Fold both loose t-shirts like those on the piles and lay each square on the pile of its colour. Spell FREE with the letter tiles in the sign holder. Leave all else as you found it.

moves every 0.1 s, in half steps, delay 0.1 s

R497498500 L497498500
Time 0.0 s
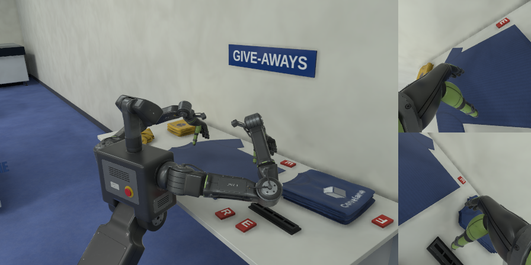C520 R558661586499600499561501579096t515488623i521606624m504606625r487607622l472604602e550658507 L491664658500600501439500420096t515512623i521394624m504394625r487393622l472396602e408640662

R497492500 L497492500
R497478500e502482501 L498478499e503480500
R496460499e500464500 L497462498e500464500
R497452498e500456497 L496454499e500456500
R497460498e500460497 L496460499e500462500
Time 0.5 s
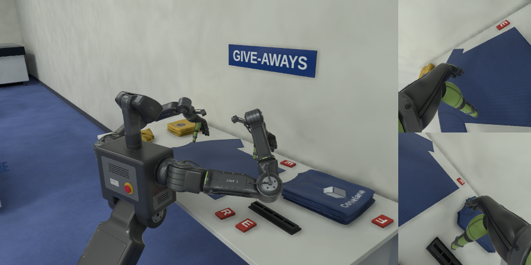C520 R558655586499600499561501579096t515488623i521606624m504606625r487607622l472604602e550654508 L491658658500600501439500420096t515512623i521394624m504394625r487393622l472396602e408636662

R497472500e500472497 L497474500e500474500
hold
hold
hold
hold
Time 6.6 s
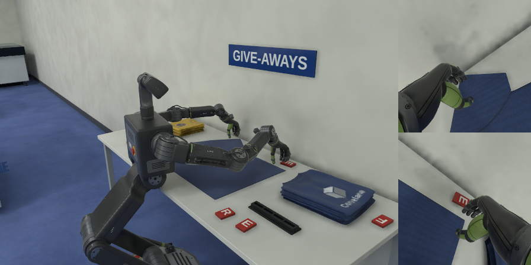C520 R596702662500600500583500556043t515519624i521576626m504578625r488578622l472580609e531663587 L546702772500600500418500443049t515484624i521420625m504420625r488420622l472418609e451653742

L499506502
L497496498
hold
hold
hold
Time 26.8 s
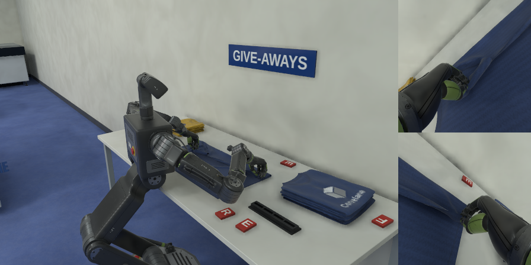C520 R563708635513599509581484556000t517548621i522559626m505555624r488550622l472551609e520675542 L479706728503600502411504455000t516447619i523441626m503445624r488448621l473446610e388645750

hold
R500498497
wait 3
L498498499
hold
hold
Rt504529482i497473488r500501500l500501500 Lt505475483i497525489m501509495r500499500
R497498498t501513493i498483493m499495497r499505500l500505500 L497498498t502491495i498515494m501504498r499496500l500497500
R495498496t498494502i499496498m499502500r500509500l500507500 Lt500511503i498504498m501498500r499493500l500494500
R496498495t498485504i499502499m499506501r500509500l500509500 L497496498t499520505i498498500m501494501r500491500l501494499
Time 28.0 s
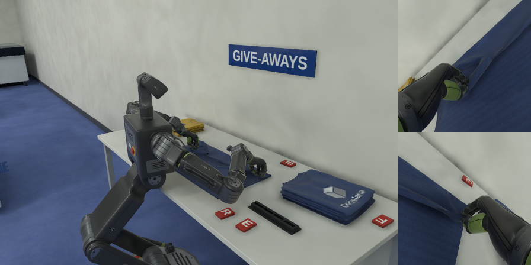C520 R562708635513599509581484556000t517547621i522559626m504555624r487553622l472554609e520675542 L478706728503600501411504455000t516448619i523440626m503444624r487446621l473444609e387644750

R496496495t498482504i499503499m500508501r500508500l500508500 L497496498t499523506m501493501l500493500
Rt499485502i499506500r500506500l500507500 L497496498t500517503i499495500m500494501r500495500l500493500
R497498498t500493500m500504500r500505500l500506500 Lt500507500i500496500m500496500r500496500
R495498496t500496500i500505500m500504500r500505500l500505500 L498498496i500496500m500497500r500496500l500495500
Rl500504500 L498496496t500501500i501497500m500497500r500496500l500496500
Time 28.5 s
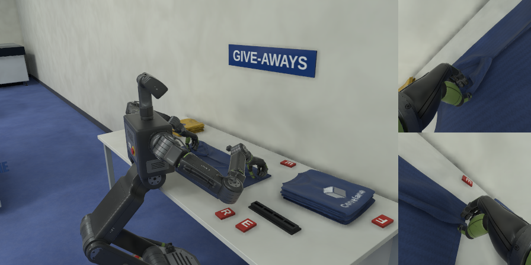C520 R562708634513599509581484556021t515528624i521564625m504564625r488564622l472566609e519675541 L478706728503600501411504455022t515472624i520436626m504436625r487436621l473434609e387644750

R495496496t500496500i500505500m500505500r500505500l500505500 L498496496t500504500i500495500m500495500r500495500l500495500
L497496498t500503500i500496500
R497498498t500496500i500504500m500505500r500505500l500505500 Lt500504500i500495500m500496500r500496500l500496500
R497498498t500497500m500503500 L497498498t500503500m500497500r500497500l500497500
R495498496t500495500i500505500m500504500r500504500l500504500 L496498495t500505500i500496500m500496500r500495500l500495500
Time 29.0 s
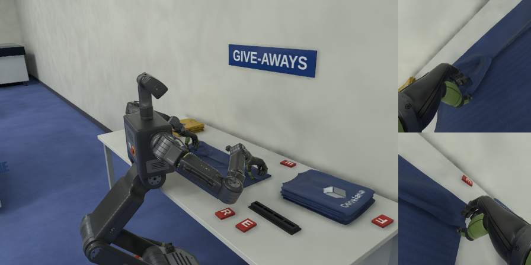C520 R561708634513599509581484556032t515523624i521570625m504571625r488571622l472573609e519675541 L477705727503600501411504455032t515476624i521429626m504429625r487429621l473427609e386644750

R496496495r500503500 Li500497500
Ri500502500 L497496498m500498500
R498498499
hold
hold
R498498499
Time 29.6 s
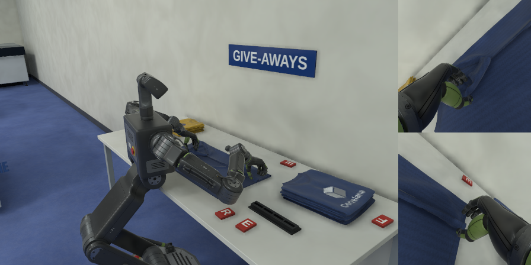C520 R560708633513599509581484556040t515519624i521574625m504574625r487575622l472576609e519674540 L477705727503600501411504455040t515480624i521426626m504426625r487425621l473423609e386644750

R498496499i500501500m500501500l501501500 L501496498t500502500i500499500m500498500r500499500l500499500
R498482499499502502500 L501484498
R498470499496504505500t500499500m500501500r500501500l500501500 L503470500500500503500t500502500i500498500m500498500r500498500l500498500
R498464499496504505500 L506464499i500498500
R501464498496504505500i500501500m500501500r500501500l500501500 L510464497499500502500t500502500i500498500m500498500r500498500l500498500
R500466493495506506500 L515466493499500502500
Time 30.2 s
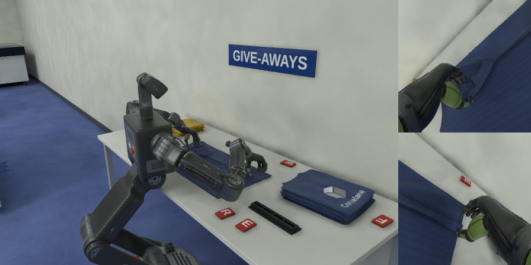C520 R560702633510599506583488555042t514519624i521575625m504575625r487576622l472577609e521672542 L478699727502600501411502455044t515483624i521424626m504423626r487423621l473421609e387643750

R499470487496508509500t501499500m500501500r500501500l500501500 L521468488t500502500i500498500m500498500r500498500l500498500
R499472477496510509500e506490502 L531470478499500502500
R499472467496510509500t500498500i500501500m500501500r500501500l500501500 L540470472t501502500i500498500m500499500r500498500l500498500
R499472457494510508500t500499500 L549472467
R500474456495508506500 L549474464e584510507
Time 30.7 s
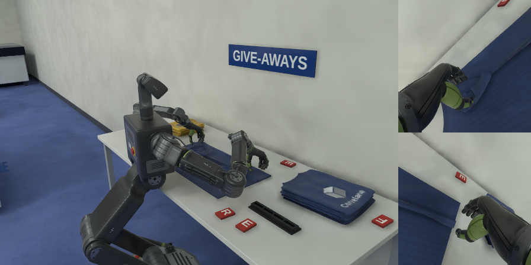C520 R560694628503600502588497548044t515517624i521576625m504577625r487577622l472579609e523669543 L486691722501600500411501454049t515485624i521421626m504421626r487420621l473418609e397646752

R499484472 L531484475e555498503
R498492489499502502500 Le517500500
L498498499499500502500
R497496500
hold
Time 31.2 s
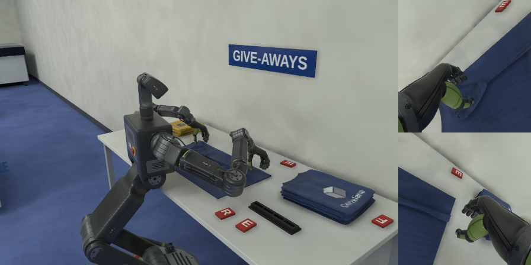C520 R560691623500600500589500545045t515517624i521577625m504577625r487577622l472579609e523666540 L492689718500600500411500454050t515486624i521421626m504421626r487420621l473418609e409647754

L498498499
hold
B497499501
B489498505
B477495510
L494494495501500498500 B464492515
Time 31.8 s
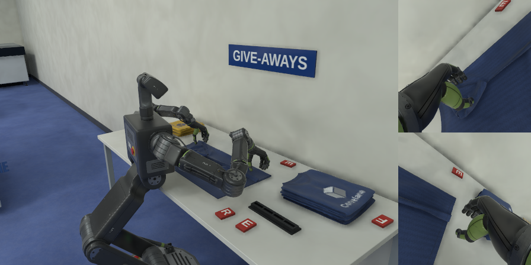C520 R559692623500600499589500546045t515517624i521577625m504577625r487577622l472579609e521666539 L490690718500600500411499454050t515486624i521421626m504421626r487420621l473418609e406647752

B454490520
B446488523
L498498499 B440486526
B437486527
B437486527
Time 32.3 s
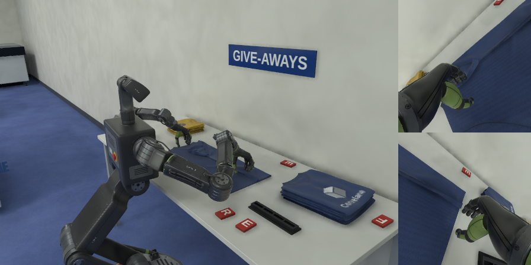C520 R537691617500600500585500552045t515517624i521577625m504577625r487577622l472579609e507666531 L461689706500600500415500447050t515486624i521421626m504421626r487420621l473418609e376647735

B440486526
B445487524
B452489521
B461492517
B472494512
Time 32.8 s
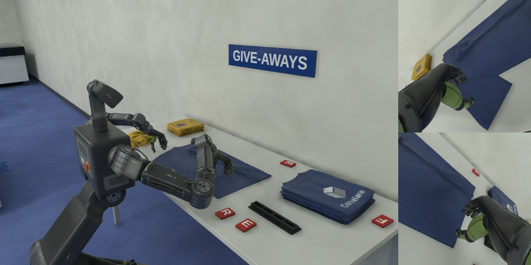C520 R512691607501600500580500560045t515517624i521577625m504577625r487577622l472579609e490666520 L428689690500600500420501440050t515486624i521421626m504421626r487420621l473418609e340647710

B484497506
hold
hold
hold
hold
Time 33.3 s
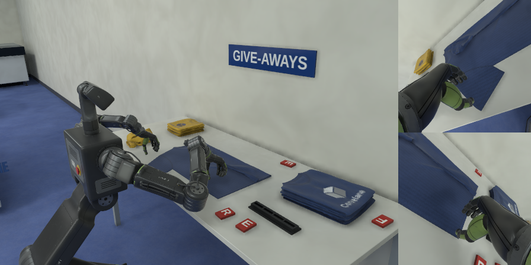C520 R506692605500600500579500562045t515517624i521577625m504577625r487577622l472579609e485666516 L420689685500600500422500438050t515486624i521421626m504421626r487420621l473418609e332648704

hold
R500512490500502500500 L496514492500492500500t500499500i500501500r500501500l500501500
R508530486500504500500 L500532490500482500500t500498500m500501500
R512536484500504500500 L503540490500478500500t500499500l500501500
R511534485500504500500 L503536490500478500500t500499500i500501500r500501500l500501500
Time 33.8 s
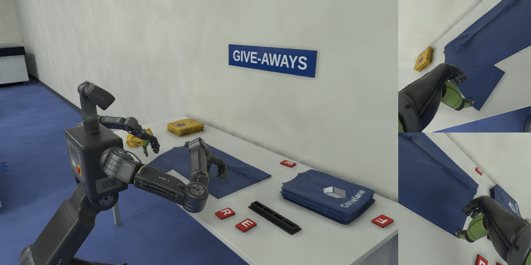C520 R506695604500600500579500561045t515517624i521577625m504577625r487577622l472579609e484667515 L420693684500600500426500433049t515485624i521421626m504421626r487421621l472419609e334649704

R508530486500504500500 L500534490500478500500i500501500m500501500r500501500
R505528489500504500500 L499532492502478501500r500502500l500501500
R503526492503504500500 L499528494502478501500t500495500i500503500m500502500l500501500
R502524494 L501526496501480498500t500499500i500501500m500501500
R501522496500502500500 L500524497
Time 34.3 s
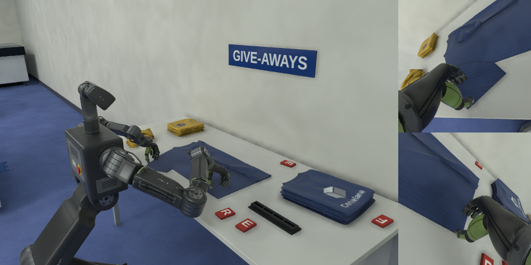C520 R509704601500600500582500558045t515517624i521577625m504577625r487577622l472579609e482669511 L420702683500600500441500419045t515483624i521423626m504423626r487422621l472420609e341655704

R498520499 L498520499500496500500
R497518500 L498518499
R498516499 L498518499
R498516499 L498516499
R500516500 L498514499
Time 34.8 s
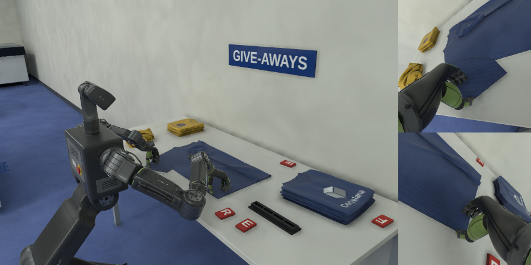C520 R509709601500600500582500557045t515517624i521577625m504577625r487577622l472579609e481671510 L421708682500600500446500416045t515483624i521423626m504423626r487423621l472420609e343658704

R500512500 L500510500
R498508499 L500508500
R498504499 L498504499
R498502499
hold
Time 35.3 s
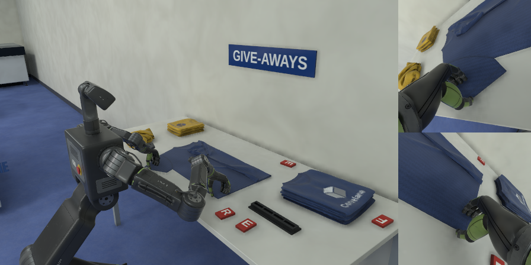C520 R509712601500600500582500557045t515517624i521577625m504577625r487577622l472579609e481672510 L421711683500600501446501416045t515483624i521423626m504424625r487423621l472420609e343659704

Lm500499500
Rt500501500r500496500l500496500 Lm501500500r500503500l500504500
R500500500t500507499i500497500m500499500r500494500l500495500 Lt500492499i500505499m500503499r500506500l500507500
R502500501t500504500i500496500m500496500r500497500l500497500 L500500500t501481496i500510498m500505499
R502502501t501511498i500494499r500497500l500497500 L500500503t502468491i500517496m500509498r500504500
R502502501t502524494i500487498m500493499r500497500l500497500 L502500504t504463484i499522494m500512497r500504500l500503500
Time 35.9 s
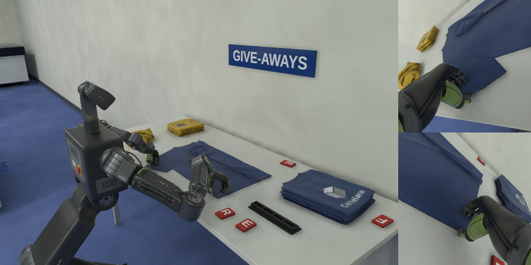C520 R510712601500600500582500557037t515522624i521574625m504574625r487572622l472575609e481672510 L421711683500600501445501416026t516470622i521431624m504427624r487428621l472427609e343660704

R502500501t504537486i500479495m500489497r500496500l500496500 L502498504t503477490i499515496m500511498r500505500l500505500
R502500501t504533485i500480494m501488497r500496500l500496500 L500498503t501493498i500509498r500507500l500507500
R503498500t502516493m501491498r500494500l500493500 L500498503t500503503i500508499m500503501r500507500l500507500
R502498501t500505499i499490497m500496500r500494500l500494500 L500498503t499506505i500505500r500506500l500506500
R503498502t499501501i499492498r500495500l500495500 L503498502t499507504m500501501r500505500l500505500
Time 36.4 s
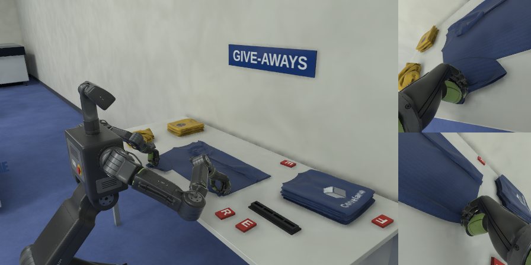C520 R510713601500600500582500557000t518550617i521562623m505562623r487565622l472567609e481672511 L422711684500600500446500416000t517451617i521442623m504439623r487437621l472435609e343659704

R503498502t499498502i499492499m500498501r500496500l500496500 Lt499507504i500500501m500501501r500504500l500504500
R503498502t499498502i500493499r500496500l500497500 L500500503t499507503i500499501m500500501r500501500l500501500
Rt500501500i500493498m500498500l500497500 L500498503t499511504i500495502m500497502
R502500501t500504500i500493498m500497500r500497500l500497500 L502498504t500503502i500498501m500499501r500502500l500502500
R503500502t501506498i499492497m500496499 L502500504t500495499i500502499m500501500
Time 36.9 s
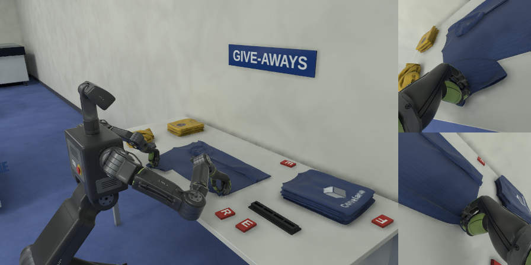C520 R511713602500600500582500557000t516546619i521559624m504560624r487559622l472561609e481672512 L422711685500600500445500416007t516462623i521441625m504439625r487441622l472439609e343659704

R503500502t502514493i499487495m500494498r500498500 L502500504t501485495i500508498m500504499
R503500502t502518490i499484494m500493497r500498500l501498500 Lt502480491i500511496m500506498r500501500l501501500
Rt504524486i499480492m500491496 L500498503t503475487i499514494m500507497r500501500l501501500
R502500501t504526484i499478491m501491496 L502498504t504475486i499516493m501508497r500502500l500502500
R504500501t505528482i500477490m501491496r500499500l500499500 L502498504t505475483i499518491m501509496
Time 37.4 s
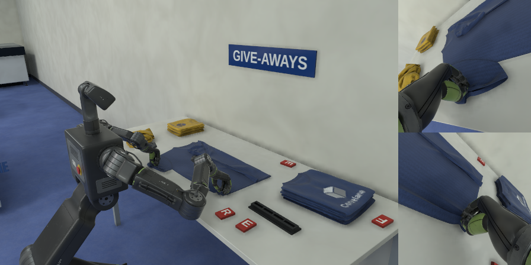C520 R512713603500600500582500557000t516548619i519559625m504557623r487556622l473558609e482672513 L423711686500600500445500416000t515449618i521445624m504444623r487444622l473442609e343659704

Rt505528482i500476489m501490496r500498500l500498500 L502498501t506474483i499520490m501510496r500502500l500502500
Rt505529481i499475489 Li498521490r500502500
R500500500m500490496r500498500
Rl500499500 Lt506474482i498522489m500511495r500502500l500502500
Rt504529481i497474488m501491496l500499500 Lt506473482
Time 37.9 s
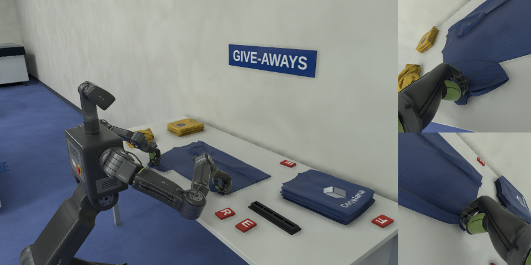C520 R513712603500600500582500557000t518550619i523559625m504554623r487553622l473556609e482672513 L423711686500600500445500416000t515447619i522445624m504444624r487447622l472445609e343659704

Rm501492496r500499500l500498500 Li497521490
hold
Rt504530480m500491496r500499500
Ri498473488r500499500 Li498522489m502510496
Lr500501500l500501500
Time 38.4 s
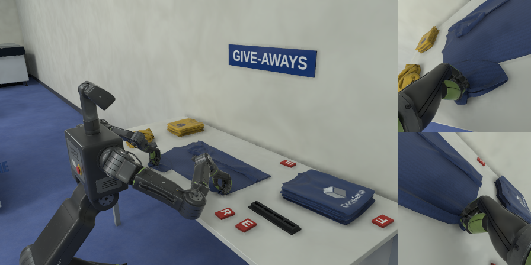C520 R513712604500600500582500557000t517550620i521559626m503553623r487552622l473554609e482672513 L423711686500600500445500416000t514444618i521446624m503447623r487448622l472446609e343659704

Ri498472487r500499500l500499500
Rt505531479m502491495r500499500 Lt501511507i500502501m500502502r500505500l500505500
Lr500504500
Lt501507505i499505500m500503501
Li499508499m501505500
Li499509498
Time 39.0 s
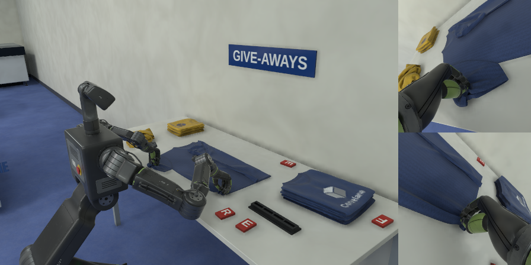C520 R513712603500600500582500557000t518550620i522559626m505553624r487551622l472553609e482672513 L423711686500600501445501416000t514449622i522444627m503449626r487453622l472451609e343659704

Lt502496498i498511496m501504498
Lt504475488i497522491m501510494
L500498500t507461475i496530485m501515491
R500494497 L502482501500502500500t507460473i496532484
R500488497 L504464505500504500500i496531484
